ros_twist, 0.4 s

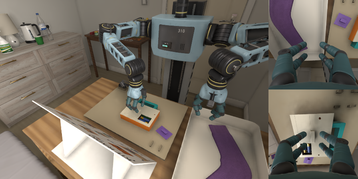R 482 -39 80, 0 0 -100, -100 3 0, 33, tips 18 -25 131, 19 24 131, -19 24 131, -19 -25 131. L 441 264 155, -3 0 -100, 0 -100 0, 32, tips 19 24 131, 19 -24 131, -19 -24 131, -19 24 131. Base. Camera 914 242 563, -67 -45 -59, -53 85 -4

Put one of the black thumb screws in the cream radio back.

right_twist: {linear: {x: -0.123, y: -0.130, z: 0.004}, angular: {x: 0.12, y: 0.00, z: 0.20}}
right_gripper: {position: 0.032}
right_thumb: {thumb_x: 0.000, thumb_y: 0.000, thumb_z: 0.000}
right_index: {index_x: 0.000, index_y: -0.003, index_z: 0.000}
right_middle: {middle_x: 0.000, middle_y: 0.000, middle_z: 0.000}
right_ring: {ring_x: 0.000, ring_y: 0.002, ring_z: 0.000}
left_twist: {linear: {x: 0.000, y: 0.000, z: 0.000}, angular: {x: 0.00, y: 0.00, z: 0.00}}
left_gripper: {position: 0.033}
left_thumb: {thumb_x: 0.000, thumb_y: 0.000, thumb_z: 0.000}
left_index: {index_x: 0.000, index_y: 0.000, index_z: 0.000}
left_middle: {middle_x: 0.000, middle_y: 0.000, middle_z: 0.000}
left_ring: {ring_x: 0.000, ring_y: 0.000, ring_z: 0.000}
cmd_vel: {linear: {x: 0.000, y: 0.000}, angular: {z: 0.000}}
